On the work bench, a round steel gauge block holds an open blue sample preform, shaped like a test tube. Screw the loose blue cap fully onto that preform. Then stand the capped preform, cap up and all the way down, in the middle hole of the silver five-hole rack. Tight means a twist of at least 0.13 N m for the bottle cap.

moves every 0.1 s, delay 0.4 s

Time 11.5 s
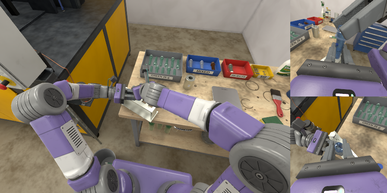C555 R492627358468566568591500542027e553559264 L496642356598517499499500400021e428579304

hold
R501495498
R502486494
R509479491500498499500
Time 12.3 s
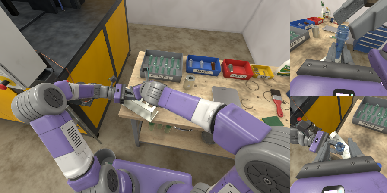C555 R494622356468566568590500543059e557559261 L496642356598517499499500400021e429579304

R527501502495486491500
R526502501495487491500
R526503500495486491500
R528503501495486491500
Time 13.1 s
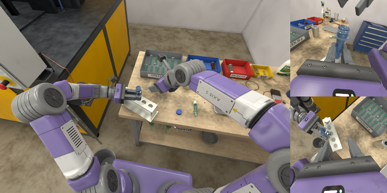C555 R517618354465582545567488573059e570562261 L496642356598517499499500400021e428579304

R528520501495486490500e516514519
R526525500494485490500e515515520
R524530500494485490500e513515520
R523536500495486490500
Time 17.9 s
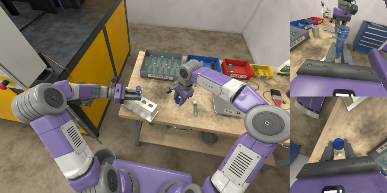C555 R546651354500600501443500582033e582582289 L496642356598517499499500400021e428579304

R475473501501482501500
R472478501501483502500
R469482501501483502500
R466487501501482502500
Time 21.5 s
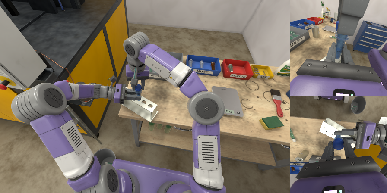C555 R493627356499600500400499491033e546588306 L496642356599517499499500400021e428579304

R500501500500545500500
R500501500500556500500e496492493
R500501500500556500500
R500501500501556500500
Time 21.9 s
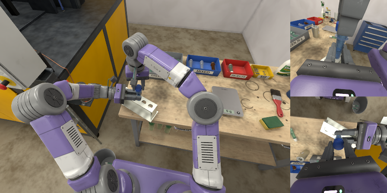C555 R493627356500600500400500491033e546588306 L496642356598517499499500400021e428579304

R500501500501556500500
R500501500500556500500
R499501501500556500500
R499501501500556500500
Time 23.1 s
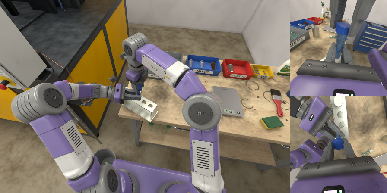C555 R493627356500600500573500568033e541580299 L496642356599517499499500400021e428579304

R500501501501556500500
R500500501501556500500e499500500
R500500501501555499500
R500500501500556499500e500501501
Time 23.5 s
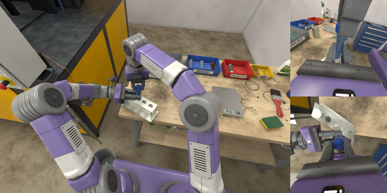C555 R493627356500600499600500492033e540579298 L496642356599517499499499400021e428579304

R500500501501556500500
R501500501501556500500e501500500
R500500500500552500500
R500500501500534500500
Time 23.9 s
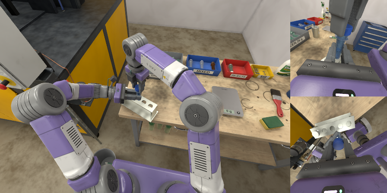C555 R493627356500600500563500422033e539579298 L496641356599517499499500400021e428579304

hold
hold
hold
L499500500500499500539
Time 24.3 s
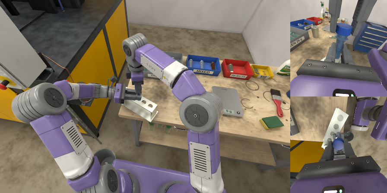C555 R493627356500600500492500400033e539579297 L497642355598517498498500400021e428579304

hold
hold
hold
hold
R500500500500500500500
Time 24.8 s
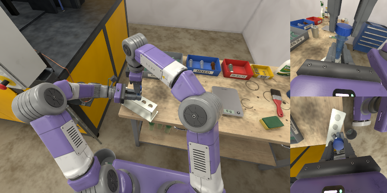C555 R493627356500600500487500401033e539579297 L497641355598517498498499400021e429579304

hold
hold
L497500500
L490499500
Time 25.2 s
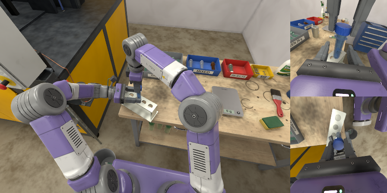C555 R493627356500600500486500401033e539579297 L496641355598517499499500400060e428579304

R498500503 L481497501
R496500510 L472495501
R494504518 L467494501
R492510522 L466494500
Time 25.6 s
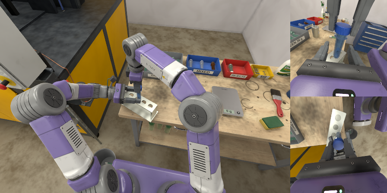C555 R493627356500600500486500401033e539579297 L495641355598517499499500400060e428579303

R493514518 L471495500
R497515508 L479496500
R500512502 L489498500
L496499500
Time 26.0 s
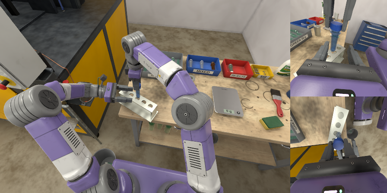C555 R491629363500600500486500401033e533585302 L482639356598517499499500400060e425578301

R500501500
L500500500
hold
R500501500
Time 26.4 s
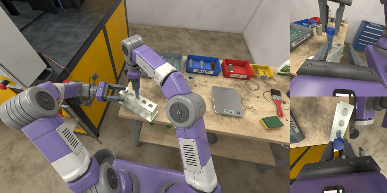C555 R490634365500600500486500401033e532587304 L475638356598517499499500400060e424579300

R500506500
R500512499
R500516499
R501519500
R501526501
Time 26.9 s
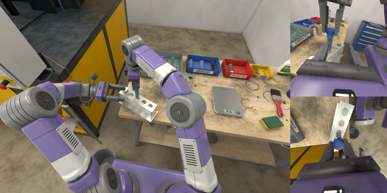C555 R490634365500600500486500401033e532587304 L475638356598517499499500400060e424579300

R500532501
R500534500
R500531500
R500523499
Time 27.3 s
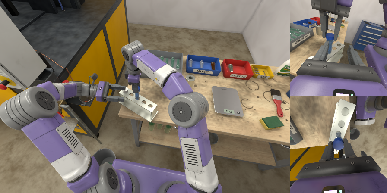C555 R490641364500600500486500401033e534587304 L476638356598517499499500400060e424579300

R499514499
R500506500
hold
hold
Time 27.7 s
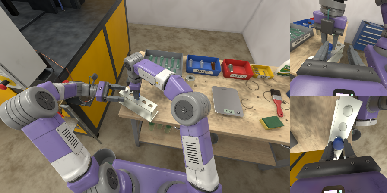C555 R490654365500600500486500401033e536589306 L476638356598517499499500400060e424579300

R500501500500500499529
hold
hold
hold
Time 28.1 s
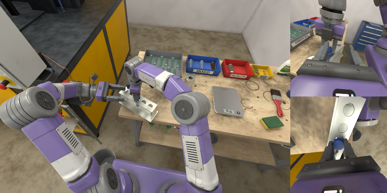C555 R490658365500600500486500401033e537590307 L476638356598517499499500400060e424579300

hold
hold
hold
R500494500
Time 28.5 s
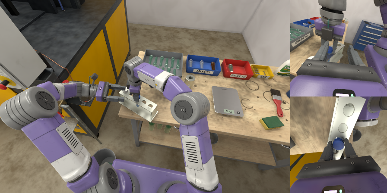C555 R490658364501600500486500401052e536590307 L476638356598517499499500400060e424579300

R500485501
R501475499502500502500
R502468496506500503500
R503469493510500505500
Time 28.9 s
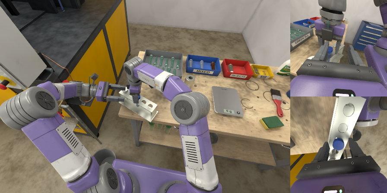C555 R490658364501600500486500401062e536590307 L476638356598517499499500400060e424579300

R504477491514500506500
R505483491516500507500
R505484490516500507500
R504485490515500507500
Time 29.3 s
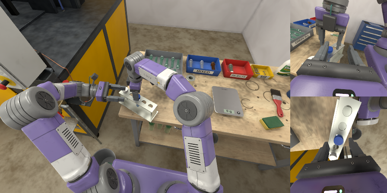C555 R491647364498600506486506401062e541582301 L476638356598517499499500400060e424579300

R504486491514500507500
R503489493511500506500
R502492494508500504500
R501496497505500502500
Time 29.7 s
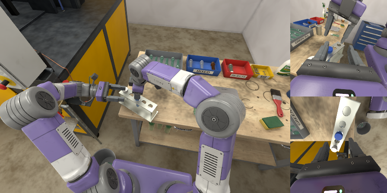C555 R492639359488595529485527405062e551570287 L475638356598517499499500400060e424579300

hold
R500500500
hold
hold
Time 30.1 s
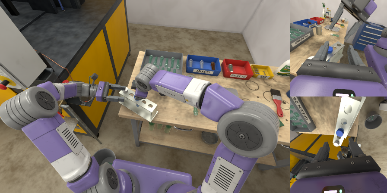C555 R494635357481589542482539410062e555566280 L475638356598517499499500400060e423579300

hold
hold
hold
hold
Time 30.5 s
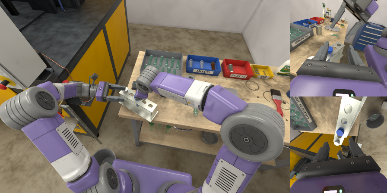C555 R494635356481588544482541410062e556565279 L476638356598517499499500400060e424579300

hold
hold
hold
hold
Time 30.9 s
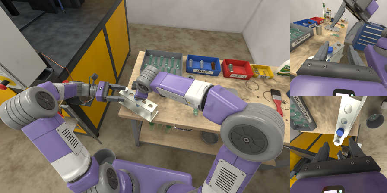C555 R494635356481588544482541410062e556565279 L476638356598517499499500400060e424579300

done
